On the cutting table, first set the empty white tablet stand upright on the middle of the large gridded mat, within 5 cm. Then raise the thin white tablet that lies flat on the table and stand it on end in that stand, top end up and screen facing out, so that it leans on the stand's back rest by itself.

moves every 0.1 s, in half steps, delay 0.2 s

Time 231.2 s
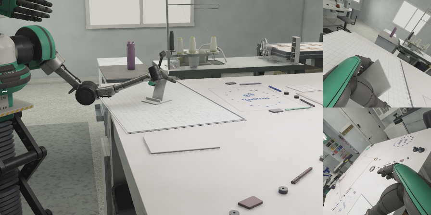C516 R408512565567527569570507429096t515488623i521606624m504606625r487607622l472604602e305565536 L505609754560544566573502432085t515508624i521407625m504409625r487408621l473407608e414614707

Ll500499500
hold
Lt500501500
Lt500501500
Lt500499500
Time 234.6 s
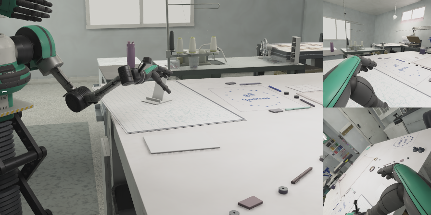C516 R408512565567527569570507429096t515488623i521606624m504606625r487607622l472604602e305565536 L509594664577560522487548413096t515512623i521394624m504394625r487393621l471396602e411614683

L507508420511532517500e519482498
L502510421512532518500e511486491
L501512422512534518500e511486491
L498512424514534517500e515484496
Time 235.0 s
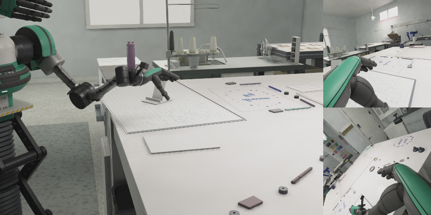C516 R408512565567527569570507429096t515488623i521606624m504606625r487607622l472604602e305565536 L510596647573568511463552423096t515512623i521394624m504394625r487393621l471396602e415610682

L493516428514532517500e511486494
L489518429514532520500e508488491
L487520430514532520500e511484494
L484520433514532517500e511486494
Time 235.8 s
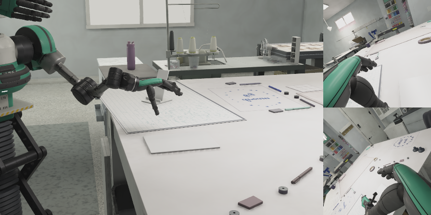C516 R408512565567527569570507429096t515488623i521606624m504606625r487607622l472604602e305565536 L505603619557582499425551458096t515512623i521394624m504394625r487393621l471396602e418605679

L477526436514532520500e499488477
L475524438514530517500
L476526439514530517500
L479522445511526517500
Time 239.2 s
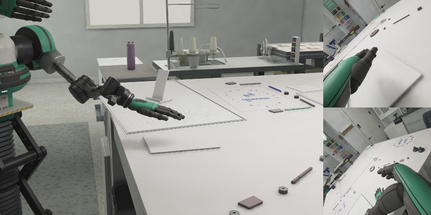C516 R408512565567527569570507429096t515488623i521606624m504606625r487607622l472604602e305565536 L495623593531595498405531506030t556396575i526356596m504346602r483355598l460378586e417602671

L501558504
L498546501
L498540501
L498534501
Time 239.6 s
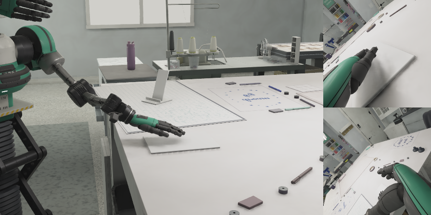C516 R408512565567527569570507429096t515488623i521606624m504606625r487607622l472604602e305565536 L495638595531595498405531506030t556396574i526357597m504346602r483355598l460377585e414606672

L500528500e501500502
L498526501
L501520502501500504500r500502502
Lm500504505r500503504
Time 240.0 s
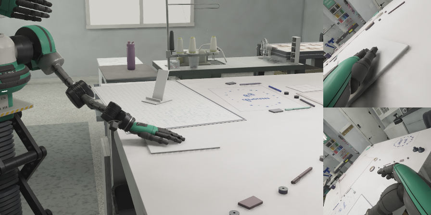C516 R408512565567526569570507429096t515488623i521606624m504606625r487607622l472604602e305565536 L495644595533594498406533505032t556396574i526355595m504344599r482353595l460377585e413607672

Li501504505m500506506r500504505l500501501
Lm500506507
L500514503i501505506l500500501
L490520500i501505506m501507508r500505505
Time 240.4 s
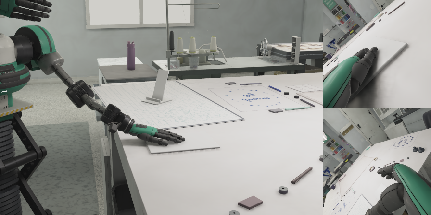C516 R407512565567526569570507429096t515488623i521606624m504606625r487607622l472604602e305565536 L495645595534594498406534505033t556396574i526354594m504343598r482352594l460377585e413607672

L476526499i501506506m501506507r500505506
L452526498i501506507r500506507l500500499
L429524496i501507508r500506507l500501501
L418524495i501507508m500507509r500508509l499500500
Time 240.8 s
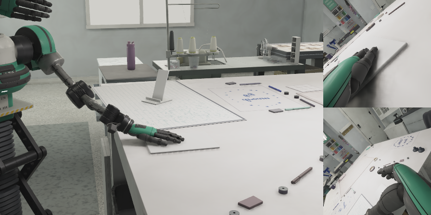C516 R408512565567527569570507429096t515488623i521606624m504606625r487607622l472604602e305565536 L494645595535594498406535505033t556396574i526354593m504343597r482352594l460376585e413608673

L415522494i501508509m500508509l500502502
L415522494m500509510r500509510l500501501
L417522493i501509510m500510511r500509510
L417522493i501509510r500510510l500501501
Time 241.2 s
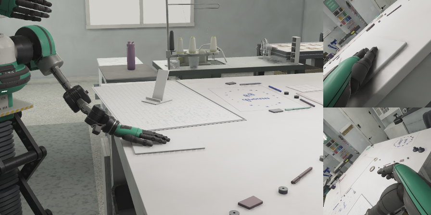C516 R407512565567526569570507429096t515488623i521606624m504606625r487607622l472604602e305565536 L478645594536593498407536505032t556396574i527354594m504343598r482353594l460377585e407616677

L417520493i501510510m500510511r500510511l500502502
L428510494i501510510m500510511r500510511e481512502
L445494496i501510510m500511512l500501501
L463472496501500507500i501509509m500511511r500509509l500499500
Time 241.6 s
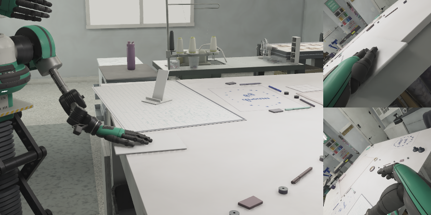C516 R408512565567527569570507429096t515488623i521606624m504606625r487607622l472604602e305565536 L464645593536593498407536505031t556396574i527355595m504344599r482354596l460377585e403619678

L475452497500502500500l500499499
L471446496499502486500i500503503m500506506
L464452493497502474500i499494495m500495496r500494494
L461466493496502470500i499492493m500492492r500492492
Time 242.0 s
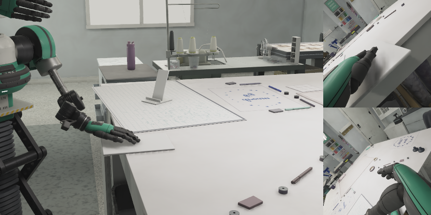C516 R408512565567527569570507429096t515488623i521606624m504606625r487607622l472604602e305565536 L456638592537593497407537506021t556396574i528365605m504356611r483363606l460377586e401620678

L468474495497504471500i499493493
L476482496498502478500i500497496m500495495
L486488499499500486500
L493494498m500499499
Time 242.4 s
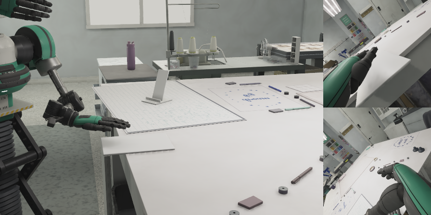C516 R408512565567526569570507429096t515488623i521606624m504606625r487607622l472604602e305565536 L450631591553585494416553506028t556396574i527358599m504349605r482356599l460377585e400621680

Lm500499499
Lm500499498
Lm500500499
hold
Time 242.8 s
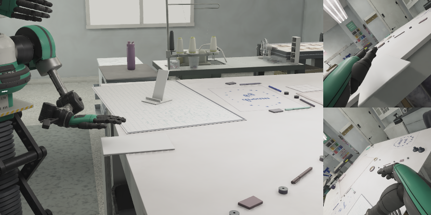C516 R408512565567527569570507429096t515488623i521606624m504606625r487607622l472604602e305565536 L448630590558581494419559506030t556396574i527357597m504346601r482356598l460377585e400621680

Lt502501501i500501502m500498497
Lt517517510i498508509m500502501r500501501
Lt522545528i497517516m500516511r502509509l502502503
Lt503573543i495532524m500531518r503523518l505506508
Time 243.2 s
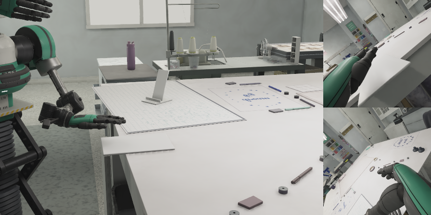C516 R408512565567527569570507429096t515488623i521606624m504606625r487607622l472604602e305565536 L448630590558581494419559506029t556396574i527356597m504349605r482356598l460377585e400621680

Lt462590542i496524517m500535516r504529519l509513514
Lt444572525i497518510m500528508r503525514l509514512
Lt452544507i499510504r502517507l506509508
Lt475522497l503504503
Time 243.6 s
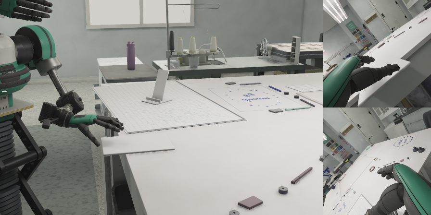C516 R408512565567527569570507429096t515488623i521606624m504606625r487607622l472604602e305565536 L448630590558581494419559506069t566464617i522384620m504378623r485376615l465383593e400621680

Lt490511497l501503502
Lt495506498l501503502
hold
hold
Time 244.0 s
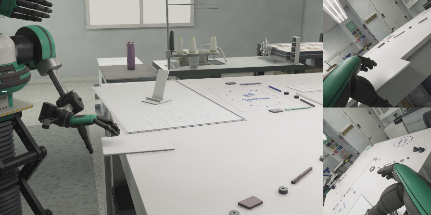C516 R408512565567527569570507429096t515488623i521606624m504606625r487607622l472604602e305565536 L448630590558581494419559506096t518510624i521394624m504393625r487393621l471396602e400621680

L496500501499502493500t500496501i500509502m500505500r500504500l500504502
L491500502499502486500t500491502i500515502m500510500r500510500l500508504
L484502503499500477500t500489501i500516501m500512500r500512500l500511505
L481504502497500471500t500487501i500512500m499512500r500512500l500512503e502502506
